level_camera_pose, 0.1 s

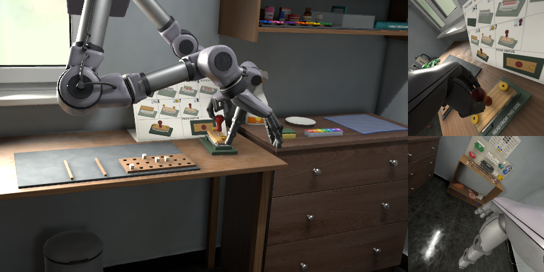R 140 341 1108, 0 100 0, 99 0 15, 96, tips 15 -12 123, 26 105 124, 5 106 125, -16 106 122, -40 102 103. L 91 478 1864, -1 100 0, 100 1 -2, 31, tips 15 -22 124, 22 -69 126, 5 -69 125, -12 -43 56, -28 -40 51. Base. Camera 1413, 2 29 96, 100 -6 0
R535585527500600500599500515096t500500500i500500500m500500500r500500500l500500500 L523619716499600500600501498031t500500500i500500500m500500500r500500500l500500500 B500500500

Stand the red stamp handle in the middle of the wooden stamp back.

L523621716500600500600500498016t502485497i499508498m500506498l500501500
